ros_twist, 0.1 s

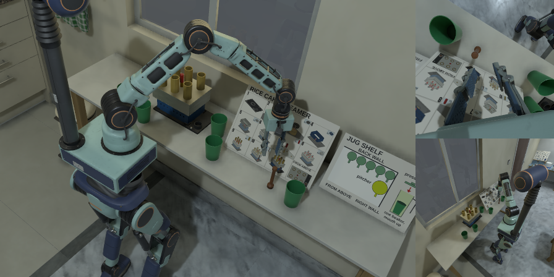R 382 -435 188, -1 0 -100, -65 76 1, 41. Base. Camera -737 -800 1308, 63 37 -69, 55 -83 6

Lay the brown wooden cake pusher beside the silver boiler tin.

twist: {linear: {x: -0.031, y: -0.112, z: -0.050}, angular: {x: 0.00, y: 0.00, z: 0.00}}
gripper: {position: 0.041}
cmd_vel: {linear: {x: 0.000, y: 0.000}, angular: {z: 0.00}}
